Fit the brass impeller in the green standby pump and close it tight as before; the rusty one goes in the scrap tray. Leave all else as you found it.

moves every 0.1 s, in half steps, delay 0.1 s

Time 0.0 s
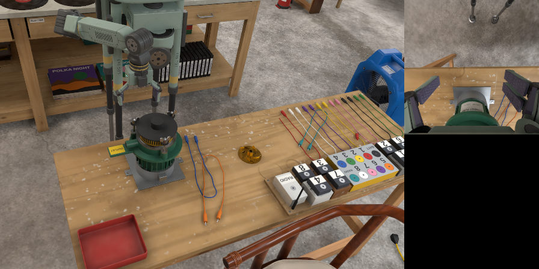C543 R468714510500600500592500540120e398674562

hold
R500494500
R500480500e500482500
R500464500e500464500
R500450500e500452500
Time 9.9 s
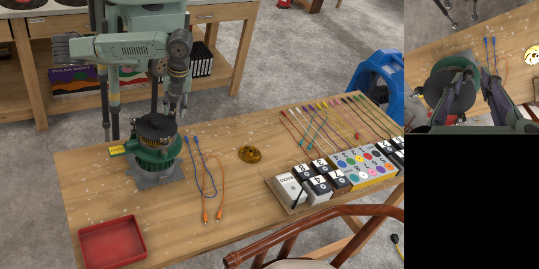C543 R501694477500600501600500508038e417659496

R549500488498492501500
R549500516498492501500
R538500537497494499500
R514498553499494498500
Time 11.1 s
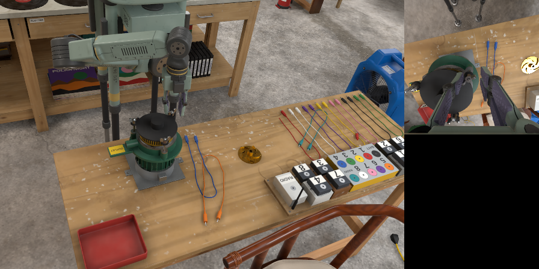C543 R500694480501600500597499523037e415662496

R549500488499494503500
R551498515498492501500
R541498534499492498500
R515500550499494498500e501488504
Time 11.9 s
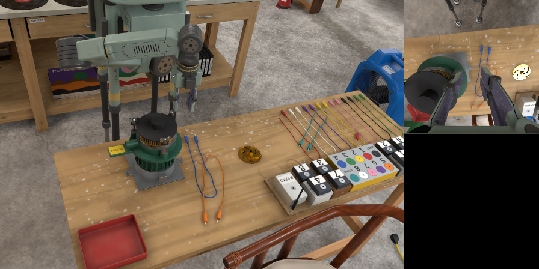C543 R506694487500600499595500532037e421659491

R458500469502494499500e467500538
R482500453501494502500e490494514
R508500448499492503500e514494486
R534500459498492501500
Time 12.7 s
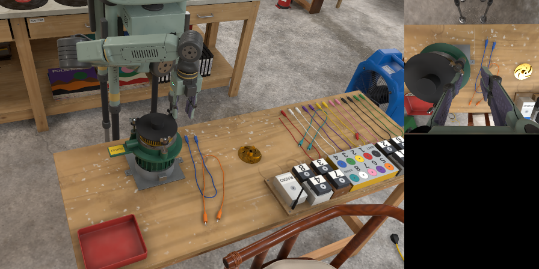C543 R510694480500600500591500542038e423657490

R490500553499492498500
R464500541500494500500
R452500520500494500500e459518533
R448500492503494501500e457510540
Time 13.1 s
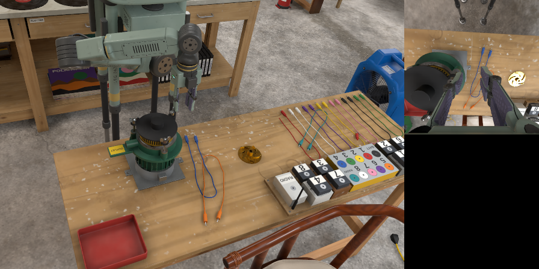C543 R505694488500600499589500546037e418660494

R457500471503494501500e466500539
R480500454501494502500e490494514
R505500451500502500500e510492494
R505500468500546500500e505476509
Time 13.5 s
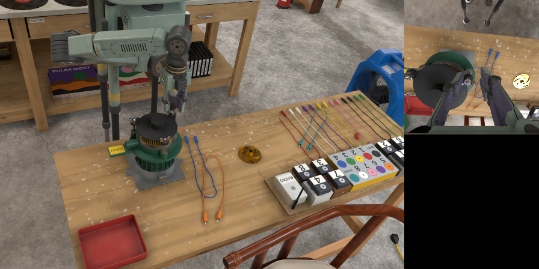C543 R500694481500600500587500549037e415659497

R493502494498592501472e490464536
R490500506498620501500e489470534
R495502504500616500500e495494510
R499502498500576500500e499506496
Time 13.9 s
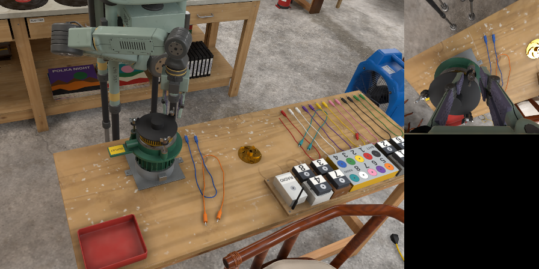C543 R499694480500600500599500488030e414654502

hold
hold
hold
hold
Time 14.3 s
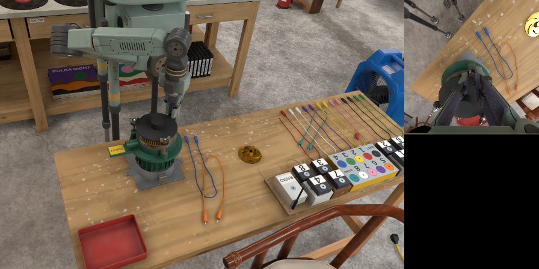C543 R499694480500600500594500465013e414655502

hold
R503496501
R503494501
hold
R502498499
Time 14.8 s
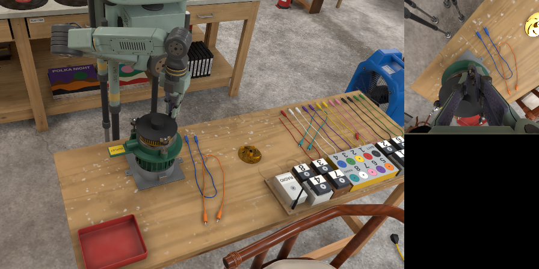C543 R499694480500600500594500465012e414655502

hold
hold
R502474499
R496452500
R463448493
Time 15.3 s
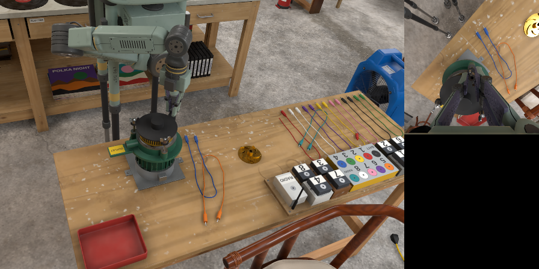C543 R499689480500600500594500465012e415653502

R421464485
R389490478e441526574
R376516477e438512607
R372528478e448504616
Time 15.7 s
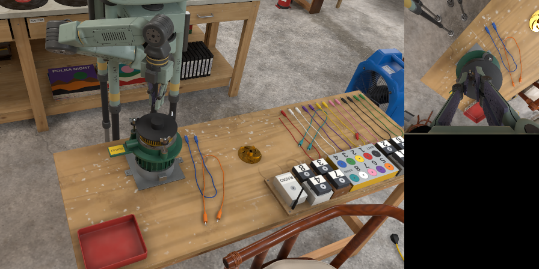C543 R482685476501600500594499465012e408657510

R371530476e458508608
R368530473e469504604
R370532475e476512584
R369536475e484508577
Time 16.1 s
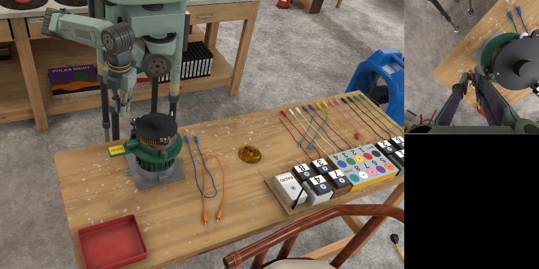C543 R455691471501600500594499465012e398659532

R373544476e487514563
R380560477e486528548
R393574479e490522540
R407592480e491524531
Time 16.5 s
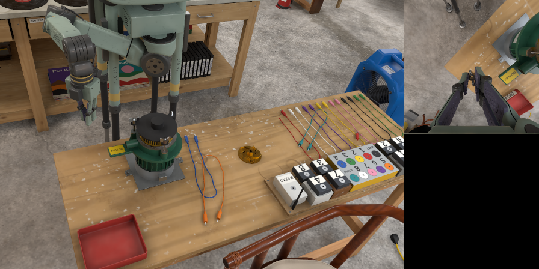C543 R427704466501600500594499465012e394664547

R421606485e487540522
R442622488
R462626491
R483618494
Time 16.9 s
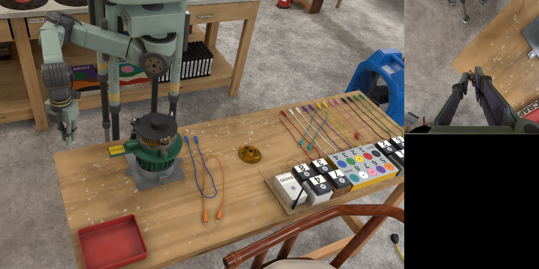C543 R414727464500600500594500465012e391675551

R494608496
R501574497
R502548499
R502522499
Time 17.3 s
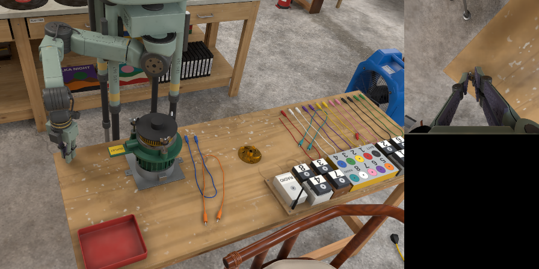C543 R413744463500600500594500466012e390683551

R500510500500500500526
hold
hold
hold
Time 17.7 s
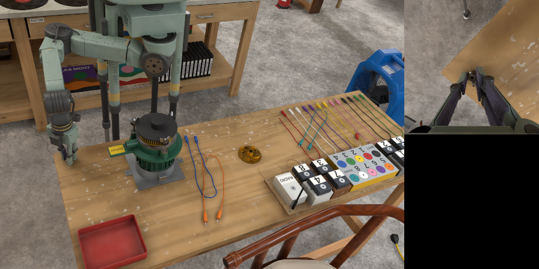C543 R413745463500600500594500466022e390683551

hold
hold
hold
hold
R500470500500506500500
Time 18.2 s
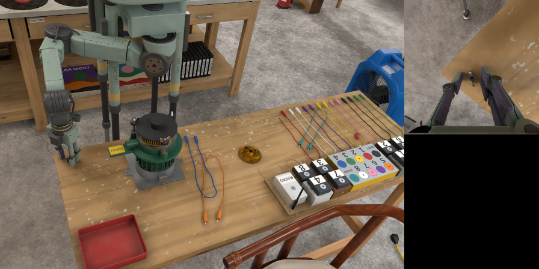C543 R413745463500600500594500466038e390683551

R500438500500516500500
R504414500500552500500
R511412500500592500500
R522410500500616500500
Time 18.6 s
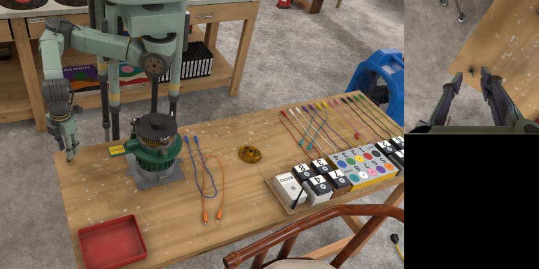C543 R414730463500600500576500435038e391674551

R533412502500622500500
R546418504500622500500
R555430503501616497500e517450489
R561440502501610497500e507482480
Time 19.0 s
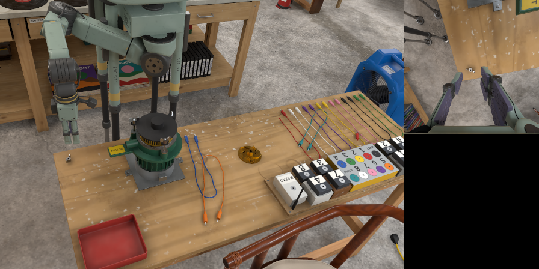C543 R422715464499600499512500401038e395662551

R565450503502608499500e502498471
R570452503500608500500e505494468
R570454503500608500500e506492466
R570456503500608500500e507492461
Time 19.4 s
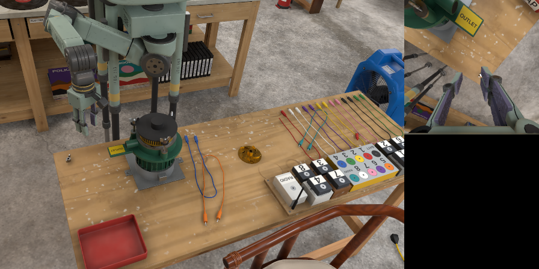C543 R437703465499600500432499426038e397659544

R572456503501608497500e507492457
R570456503501606497500e511490455
R568456504502608499500e511494451
R572454504500610500500e516490447
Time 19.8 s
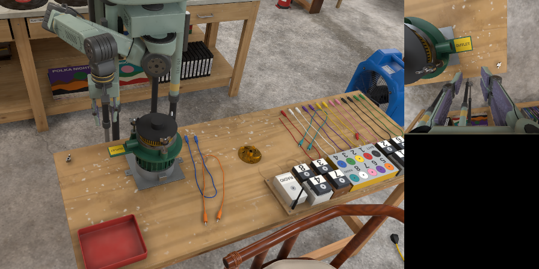C543 R452693466500600500400500493038e399657535

R572456503500610500500e517494442
R572460504500608500500e519498437
R565478503502602499500e519500443
R550518502502584499500e512498470
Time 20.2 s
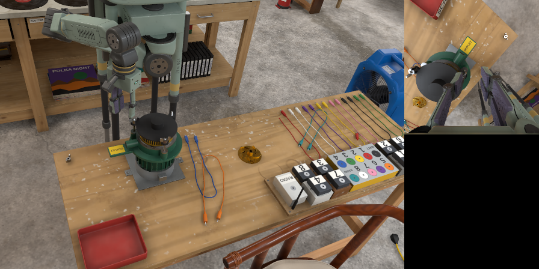C543 R466686467499600500422500563038e403655523

R530546501500560500500e502498495
R513550501500532500500
R502534499499510498471
R500520500
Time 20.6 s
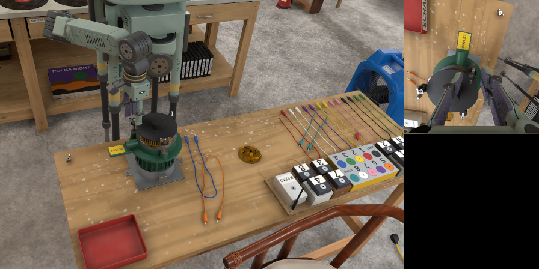C543 R470694467499600500443499582038e403655522

hold
hold
hold
hold
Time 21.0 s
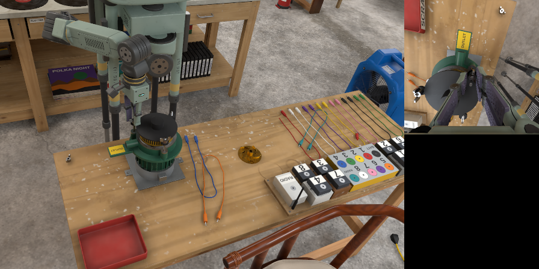C543 R470695467500600500442500582015e402656522

hold
hold
R499500498500500500496
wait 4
R499500498500450500500
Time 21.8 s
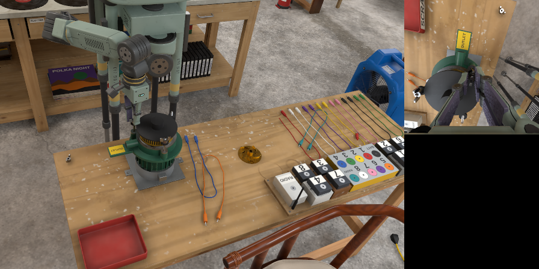C543 R470695467500600500442500582013e402656522

R499500498500402500500e493530481
R500500500500376500500e497520486
R500500500498382501525e497512493
R499500498500420500500
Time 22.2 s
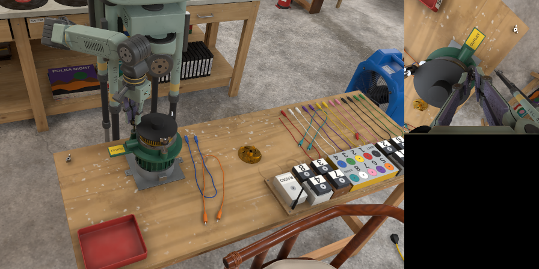C543 R470695467500600500409500541013e402660520

R501500497499468498500
hold
R501500502500500500500
hold
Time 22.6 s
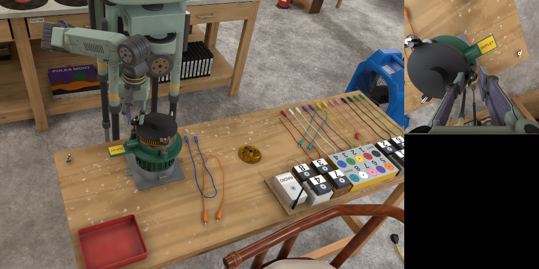C543 R470695467500600500400500507034e401662518

R497500503
R489498521500498500500e491492531
R476496539500494500500e487476563
R459496533500494500500e484488564
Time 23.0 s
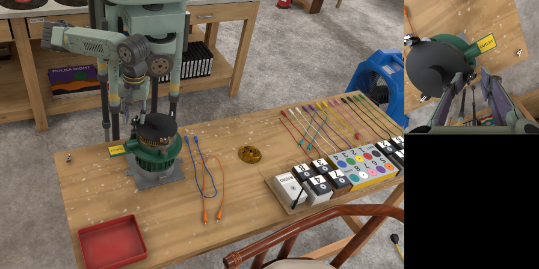C543 R469695469500600500400500505038e400660524

R449498511500494500500e484508547
R452502482500494500500e494502524
R465500460500492500500e505484507
R490498446501494502500e515476477
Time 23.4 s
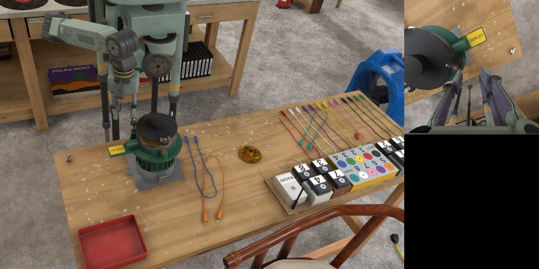C543 R460695471500600500400500501038e398661531

R508500443501494502500e518482459
R533502462500494500500
R550500485498492501500
R549498516498494501500
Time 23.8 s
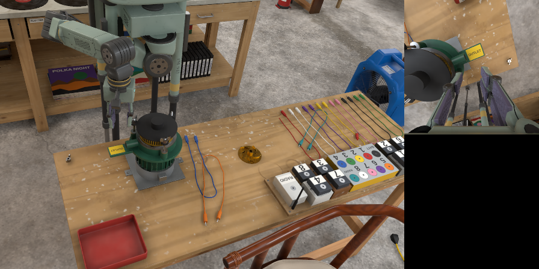C543 R462695461500600501400500496038e402656522

R537498535498494501500
R511500551499494498500
R490500553499492498500
R467500536500492500500
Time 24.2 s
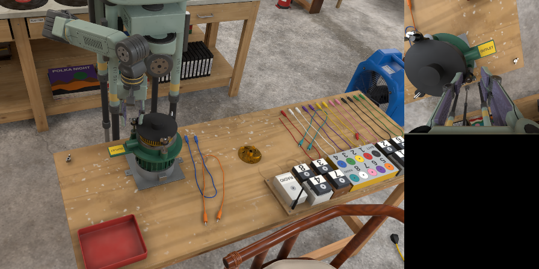C543 R468695468500600500400500491038e401657526

R453500512502492499500
R453500484502494499500
R464500462502494499500
R486500447501494502500
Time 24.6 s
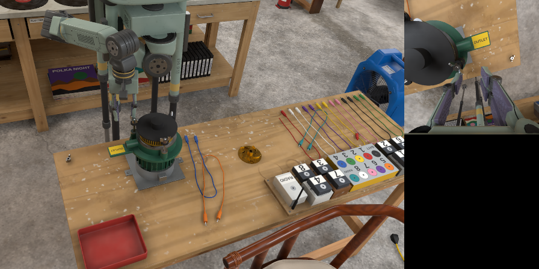C543 R460694469500600500401500486038e398661529

R509500445501494502500
R534500459498494501500
R550500485498494501500
R550498513498492501500
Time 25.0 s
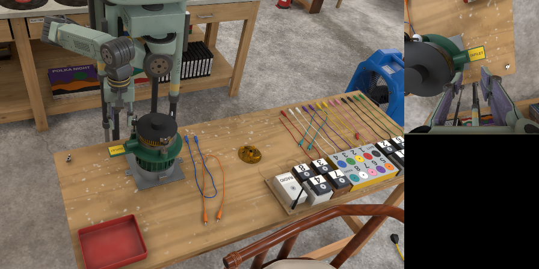C543 R461694460500600501402500482038e401660522

R538498533500492500500
R517500549500494500500
R490500551500494500500
R467500536501494497500
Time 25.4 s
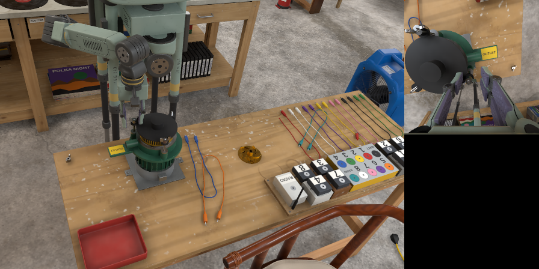C543 R468694467499600500403499477038e401659523

R453500512501494497500e482510543
R449500485500492500500e494492534
R459500466501492502500e504486509
R485500450501494502500
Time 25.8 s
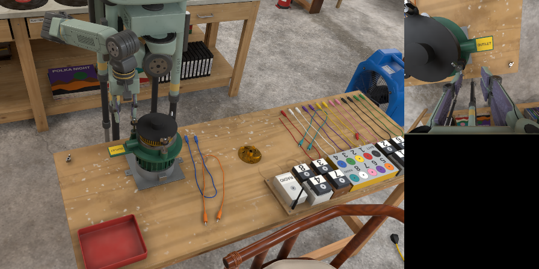C543 R460694468500600500404500471038e399659529

R512500446500494500500
R534500459498494501500
R549500483498494501500
R551498510498494501500
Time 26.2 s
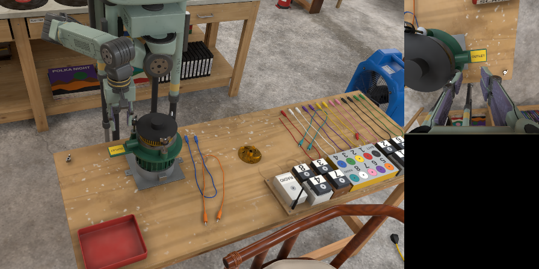C543 R463694459500600500406500467038e402657521

R542498531500492500500
R515500546500492500500
R490500551500494500500
R466500539502494499500
